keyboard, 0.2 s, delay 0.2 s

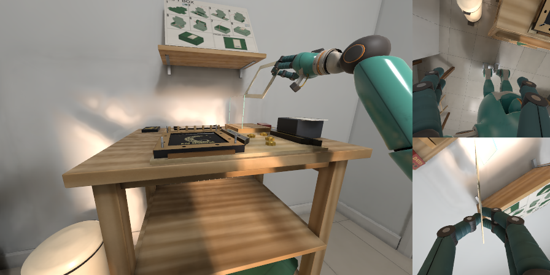R 266 -124 549, -30 -8 95, -83 -48 -30, 0, tips 0 -6 144, 12 6 145, -12 6 146. L -278 -145 85, 0 100 0, 93 0 37, 126, tips 0 75 145, 12 -74 147, -12 -74 147. Base. Camera 925, 0 22 97, 100 0 0

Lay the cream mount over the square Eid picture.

R> a26 f10 s4 k9 q7 j4
